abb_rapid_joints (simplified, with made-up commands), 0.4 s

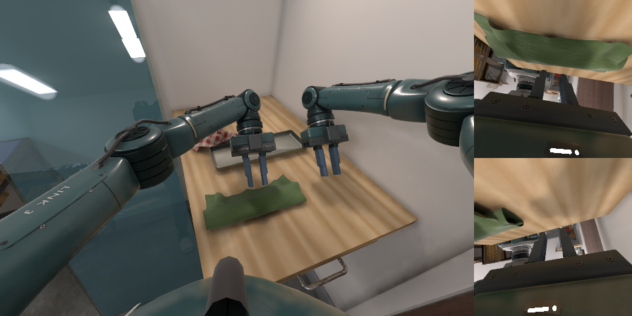R joints 100 23 -128 55 130 -115 14, 453 -268 889, -74 -11 -67, 15 -99 0, 26. L joints 82 -12 -85 30 120 -115 59, 425 -67 888, -74 -11 -66, 14 -99 0, 26. Torso joints 316. Base. Head -2 42. Camera 113 -3 1251, 74 -3 -67, -4 -100 0
T_ROB_R: MoveAbsJ [99.8,23.3,-128.4,54.7,130.3,-115.4,14.2], v10, fine, tool0;
T_ROB_R: g_MoveTo 26.3;
T_ROB_L: MoveAbsJ [81.5,-12.3,-85.0,30.3,120.0,-115.4,58.7], v10, fine, tool0;
T_ROB_L: g_MoveTo 26.3;
Set_torso [315.8];
Set_base [0.0,0.0,0.0];
Set_head [-2.1,41.9];

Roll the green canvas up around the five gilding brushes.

T_ROB_R: MoveAbsJ [102.3,25.4,-125.6,63.4,127.3,-110.6,9.6], v100, fine, tool0;
T_ROB_R: g_MoveTo 37.3;
T_ROB_L: MoveAbsJ [82.2,-5.3,-84.4,46.3,117.5,-110.4,57.0], v200, fine, tool0;
T_ROB_L: g_MoveTo 38.3;
Set_base [-0.1,0.2,0.0];
